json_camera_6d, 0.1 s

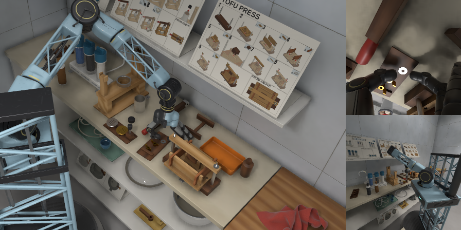R -42 111 1883, -10 78 61, 99 14 -2, 28, tips 0 -27 158, 30 123 158, 0 25 160, -30 124 157. Camera 1422, 9 -71 -70
{"arm": {"position": [-0.042, 0.111, 1.883], "rotation": [0.099, -0.606, 0.789, 0.990, 0.139, -0.017], "gripper": 0.028, "thumb": [0.000, -0.027, 0.158], "index": [0.030, 0.123, 0.158], "middle": [0.000, 0.025, 0.160], "ring": [-0.030, 0.124, 0.157]}}

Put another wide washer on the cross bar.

{"arm": {"position": [-0.043, 0.120, 1.892], "rotation": [0.099, -0.608, 0.788, 0.990, 0.138, -0.018], "gripper": 0.028, "thumb": [0.000, -0.027, 0.158], "index": [0.030, 0.125, 0.157], "middle": [0.000, 0.024, 0.160], "ring": [-0.030, 0.124, 0.158]}}
